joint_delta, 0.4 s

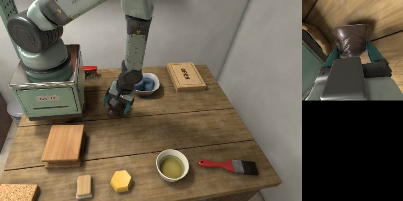R joints 27 49 11 137 -17 13 -73, 230 -81 57, -27 17 -95, 90 -30 -31, 83. Camera 212 -693 692, 19 69 -70, 98 -19 9

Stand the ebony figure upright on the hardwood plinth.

R323483397434523600623494
